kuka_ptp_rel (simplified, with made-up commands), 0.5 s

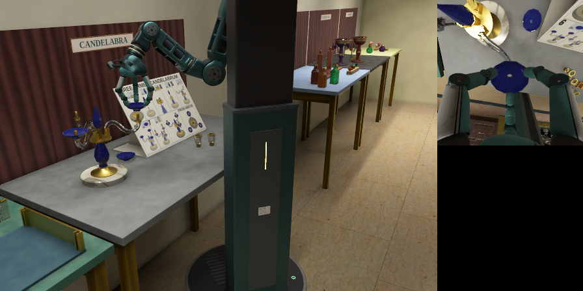R joints -87 12 120 16 -94 161, 71 391 275, 0 1 -100, 38 -92 -1, 56, tips 0 -35 152, 31 18 152, -33 19 152. Torso joints 826. Base. Camera -1264 518 587, 89 -29 -35, -31 -95 -2

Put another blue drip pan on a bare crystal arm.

PTP_REL {A1 0.28, A2 -1.45, A3 -1.31, A4 0.19, A5 2.92, A6 -0.36}
GRIP(42.0)
